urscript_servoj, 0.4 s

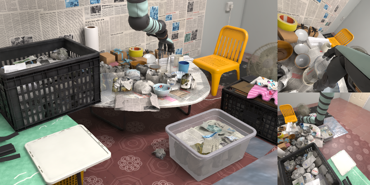R joints -28 9 71 7 -43 3, 467 234 157, 0 0 -100, 95 32 0, 82, tips 15 -2 124, 25 94 126, 5 96 125, -15 96 122, -38 92 108. Torso joints 57. Base. Camera -763 -910 720, 60 67 -45, 75 -66 2
servoj([-0.4891, 0.1543, 1.2430, 0.1286, -0.7520, 0.0443])
rq_move(38)
set_thumb([0.015, -0.002, 0.124])
set_index([0.025, 0.094, 0.126])
set_middle([0.005, 0.096, 0.125])
set_ring([-0.015, 0.096, 0.122])
set_little([-0.038, 0.092, 0.108])
set_torso([0.057])
set_base([0.000, 0.000, 0.0000])

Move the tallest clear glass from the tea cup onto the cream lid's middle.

rq_move(79)
set_thumb([0.015, 0.007, 0.124])
set_index([0.025, 0.086, 0.126])
set_middle([0.005, 0.088, 0.125])
set_ring([-0.015, 0.087, 0.122])
set_little([-0.035, 0.084, 0.109])
